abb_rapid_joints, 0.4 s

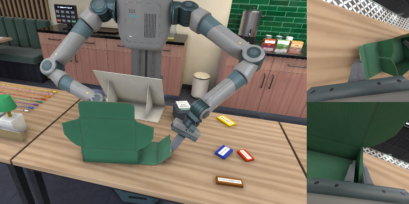R joints 35 38 -82 104 -14 -67 81, 616 -188 31, 79 -3 -61, 7 -99 14, 18. L joints 64 48 -105 96 80 -32 50, 559 201 27, 13 -45 -88, 2 -89 46, 0. Torso joints 893. Base. Camera 1335 181 724, -87 -7 -48, -11 99 4
T_ROB_R: MoveAbsJ [34.8,37.6,-82.3,104.1,-14.5,-67.0,80.9], vmax, fine, tool0;
T_ROB_R: g_MoveTo 17.8;
T_ROB_L: MoveAbsJ [63.7,47.9,-105.1,95.7,79.9,-32.4,49.9], vmax, fine, tool0;
T_ROB_L: g_MoveTo 0.0;
Set_torso [893.3];
Set_base [0.0,0.0,0.0];

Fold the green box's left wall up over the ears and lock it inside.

T_ROB_R: MoveAbsJ [34.1,37.2,-82.6,103.5,-17.3,-66.9,81.6], vmax, fine, tool0;
T_ROB_R: g_MoveTo 15.1;
T_ROB_L: MoveAbsJ [63.8,45.4,-105.2,97.3,73.0,-32.0,57.8], vmax, fine, tool0;
Set_torso [892.1];
Set_base [-0.2,0.0,0.0];
